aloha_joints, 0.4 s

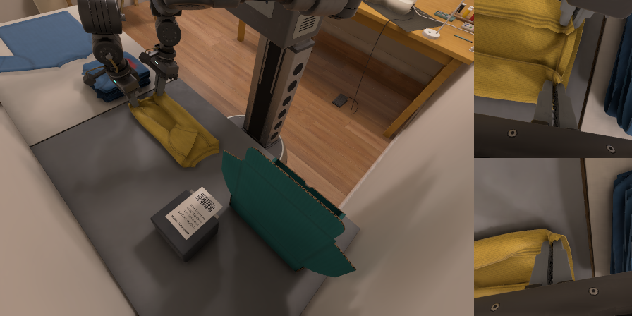R joints 91 2 -112 72 -71 12 -24, 551 -64 33, -9 -1 -100, 8 -100 0, 3. L joints 96 -19 -119 95 -68 -14 29, 454 -70 34, 34 3 -94, 8 -100 0, 4. Torso joints 699. Base. Camera 718 594 625, -43 -38 -82, -77 64 10
[1.677, -0.335, -2.083, 1.658, -1.186, -0.251, 0.507, 0.04, 1.581, 0.043, -1.959, 1.254, -1.239, 0.209, -0.420, 0.03, 0.699, 0.000, 0.000, 0.000]

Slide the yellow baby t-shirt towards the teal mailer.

[1.751, -0.281, -2.027, 1.768, -1.224, -0.222, 0.550, 0.00, 1.662, 0.007, -1.981, 1.286, -1.232, 0.285, -0.357, 0.00, 0.699, 0.000, 0.000, 0.000]
